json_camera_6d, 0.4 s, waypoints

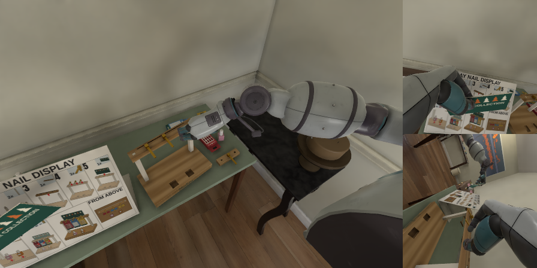R -45 -1 630, -50 18 84, -78 32 -53, 10, tips 22 36 153, 24 79 155, 9 54 92. L -492 229 398, 56 8 83, 65 57 -50, 0, tips 22 -50 153, 25 -68 154, 9 -56 79. Base. Camera 1511, 0 -65 -76
{"right": {"position": [-0.045, -0.001, 0.630], "rotation": [0.369, 0.929, 0.018, -0.782, 0.321, -0.535], "gripper": 0.010, "thumb": [0.022, 0.036, 0.153], "index": [0.024, 0.079, 0.155], "middle": [0.009, 0.054, 0.092]}, "left": {"position": [-0.492, 0.229, 0.398], "rotation": [0.509, -0.817, -0.270, 0.654, 0.571, -0.495], "gripper": 0.000, "thumb": [0.022, -0.050, 0.153], "index": [0.025, -0.068, 0.154], "middle": [0.009, -0.056, 0.079]}, "base": [0.000, 0.000, 0.000]}

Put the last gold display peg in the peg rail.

{"right": {"position": [0.068, 0.035, 0.713], "rotation": [0.352, 0.935, 0.032, -0.824, 0.326, -0.462], "gripper": 0.009, "thumb": [0.022, 0.037, 0.154], "index": [0.024, 0.079, 0.155], "middle": [0.008, 0.054, 0.092]}, "left": {"position": [-0.493, 0.228, 0.398], "rotation": [0.510, -0.817, -0.269, 0.653, 0.571, -0.497], "gripper": 0.000, "thumb": [0.024, -0.059, 0.150], "index": [0.026, -0.059, 0.150], "middle": [0.009, -0.056, 0.079]}, "base": [0.000, 0.000, 0.000]}
